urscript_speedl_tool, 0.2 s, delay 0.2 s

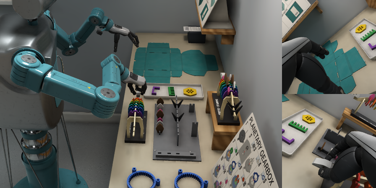R -15 916 1434, 5 96 27, 99 -2 -10, 10, tips 15 30 124, 16 64 125, 7 45 63. L -80 826 1734, 20 98 2, -97 21 -11, 96, tips 15 12 123, 21 -106 124, 4 -106 125. Base. Camera 1013, 0 54 84, 100 0 0

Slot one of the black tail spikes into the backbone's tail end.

speedl(in_tool([0.006, 0.002, -0.023, 0.00, 0.00, 0.00]), a=5) # right
rq_move(219) # right
set_thumb([0.000, 0.000, 0.000]) # right
set_index([0.000, 0.006, 0.000]) # right
set_middle([0.000, 0.003, 0.007]) # right
speedl(in_tool([0.000, 0.000, 0.000, 0.00, 0.00, 0.00]), a=5) # left
rq_move(0) # left
set_thumb([0.000, 0.000, 0.000]) # left
set_index([0.000, 0.000, 0.000]) # left
set_middle([0.000, 0.000, 0.000]) # left
set_base([0.000, 0.000, 0.00])
